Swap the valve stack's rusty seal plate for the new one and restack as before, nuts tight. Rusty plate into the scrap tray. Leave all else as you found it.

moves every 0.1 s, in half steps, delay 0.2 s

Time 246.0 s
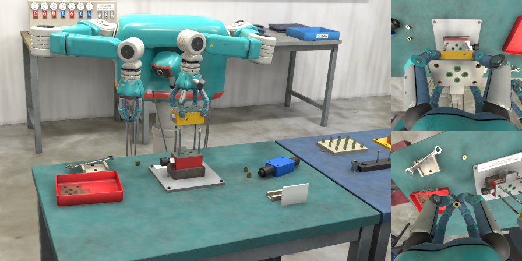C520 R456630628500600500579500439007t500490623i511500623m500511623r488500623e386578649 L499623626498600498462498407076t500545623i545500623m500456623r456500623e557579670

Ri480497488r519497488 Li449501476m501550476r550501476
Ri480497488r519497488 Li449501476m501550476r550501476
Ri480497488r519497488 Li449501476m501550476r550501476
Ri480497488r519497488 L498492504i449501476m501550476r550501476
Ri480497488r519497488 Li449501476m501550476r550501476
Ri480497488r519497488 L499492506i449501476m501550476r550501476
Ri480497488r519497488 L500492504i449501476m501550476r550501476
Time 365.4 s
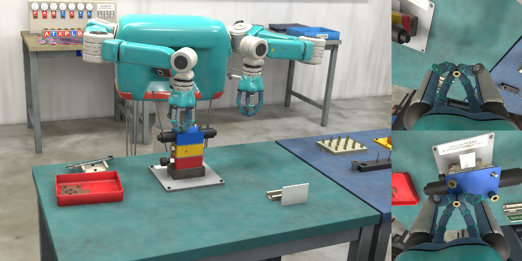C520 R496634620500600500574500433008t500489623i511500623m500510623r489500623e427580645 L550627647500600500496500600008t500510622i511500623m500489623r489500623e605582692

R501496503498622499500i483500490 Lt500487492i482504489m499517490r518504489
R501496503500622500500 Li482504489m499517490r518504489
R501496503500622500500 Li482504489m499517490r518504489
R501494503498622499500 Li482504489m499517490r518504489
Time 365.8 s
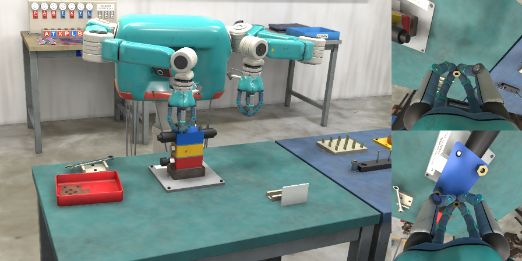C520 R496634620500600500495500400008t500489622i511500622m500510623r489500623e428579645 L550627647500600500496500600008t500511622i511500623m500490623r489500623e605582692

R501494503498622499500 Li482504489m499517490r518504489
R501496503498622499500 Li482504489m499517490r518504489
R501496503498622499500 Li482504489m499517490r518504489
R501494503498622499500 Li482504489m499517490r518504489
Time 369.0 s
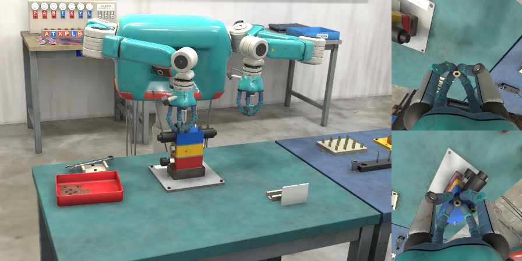C520 R496634620500600500459500591020t500483623i517500623m500517623r483500623e428577645 L550627647500600500496500600008t500511622i511500623m500490623r489500623e605582692

R499496502502378501500 Li482504489m499517490r518504489
R499496502500378500500m500501500 Li482504489m499517490r518504489
R499496502501378498500 Li482504489m499517490r518504489
R499498502500378500500 Li482504489m499516490r518504489
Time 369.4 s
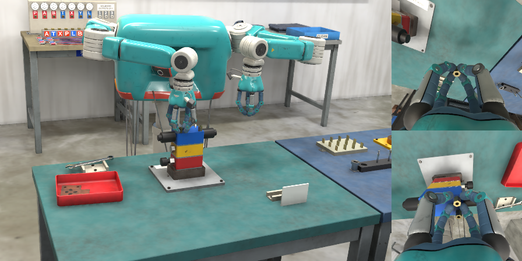C520 R496634620499600500403499525022t500482623i517500623m500518623r482500623e428578645 L550627647500600500496500600008t500511622i511500623m500490623r489500623e605582692

R499498502500378500500 Li482504489m499516490r518504489
R501498503502376501500 Li482504489m499516490r518504489
R499498502502378501500r499500501 Li482504489m499517490r518504489
R499496502500378500500 Li482504489m499516490r518504489
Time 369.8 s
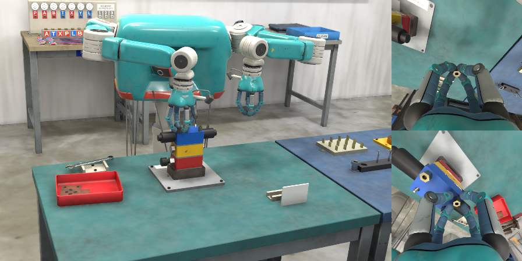C520 R496634620500600500420500440022t500482623i517500623m500518623r483500623e428579645 L550627647500600500496500600008t500511622i511500623m500490623r489500623e605582692

R499496502500378500500 Li482504489m499516490r518504489
R499498502502378501500 Li482504489m499516490r518504489
R499498502502378501500 Li482504489m499516490r518504489
R501498503503378499500t500504500i496500500m500497500r505500500 Li482504489m499516490r518504489
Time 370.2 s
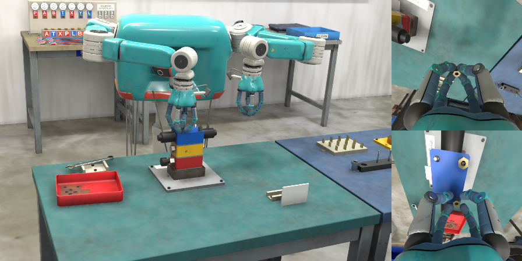C520 R496634620500600500497500400022t500482623i517500623m500518623r482500623e428579645 L550627647500600500496500600008t500511622i511500623m500490623r489500623e605582692

R499496502501378498500t500505500m500496500 Li482504489m499516490r518504489
R499496502500386500500i495500500m500496500r506500499 Li482504489m499516490r518504489
R499496502500428500500t500505500i495500500m500495500r506500499 Li482504489m499516491r518504489
R501496503500472500500t500505500i495500500m500495500r506500500 Li482504489m499516491r518504489
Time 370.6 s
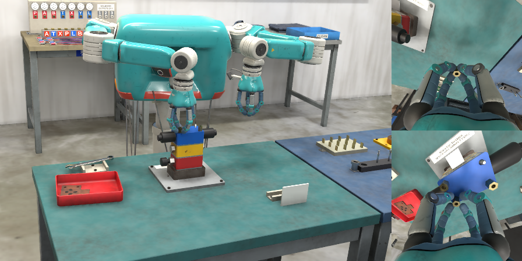C520 R496634620500600500576500435016t500486623i515500623m500516623r486500624e427580645 L550627647500600500496500600008t500511622i511500623m500490623r489500623e605582692

Rt500500499i495500500r501500500 Li482504489m499516491r518504489
Rt500502499i498500499m500498499r503500499 Li482504489m499517490r518504489
R501498503500510500500t500507496i491500495m500491495r510500494 Li482504489m499517490r518504489
R499498502500550500500t500512494i485500491m500485491r517500490 Li482504489m499517490r518504489
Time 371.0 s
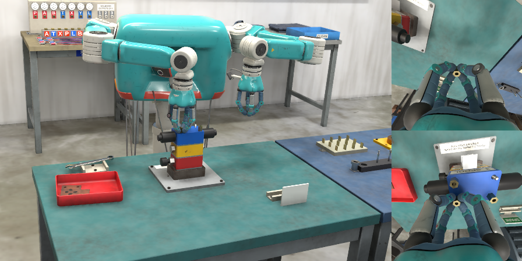C520 R496634620500600500588500453012t500487624i511500624m500513624r488500624e427580645 L550627647500600500496500600008t500511622i511500623m500489623r489500623e605582692

R499498502500594500500i487500492m500487492 Li482504489m499517490r518504489
R499496502497618501500t500509495m500487493r515500491 Li482504489m499517490r518504489
R499496502497622501500 Li482504489m499517490r518504489
R499496502498622499500t500510495i487500492m500487493r516500491 Li482504489m499517490r518504489
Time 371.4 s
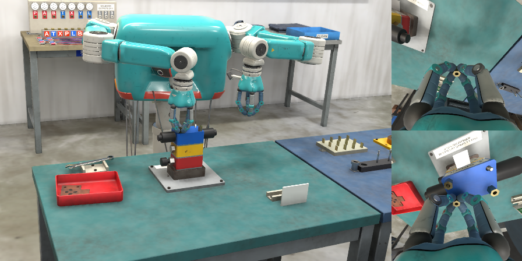C520 R496634620500600500558500419009t500489623i510500623m500511622r489500623e427579645 L550627647500600500496500600008t500511622i511500623m500490623r489500623e605582692

R499496502498622499500t500509495i488500493r515500492 Li482504489m499517490r518504489
R499496502500622500500 Li482504489m499517490r518504489
R501496503500622500500 Li482504489m499517490r518504489
R501496503498622499500 Li482504489m499517490r518504489
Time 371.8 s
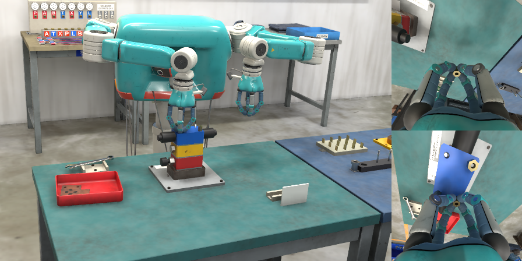C520 R496634620500600500473500404009t500489623i510500623m500512622r489500623e428579645 L550627647500600500496500600008t500511622i511500623m500490623r489500623e605582692

R501496503498622499500 Li482504489m499516490r518504489
R501496503498622499500 Li482504489m499516490r518504489
R501496503498622499500i487500492r516500490 Li482504489m499517490r518504489
R501496503498622499500t500511494i485500491m499485491r518500489 Li482504489m499516491r518504489
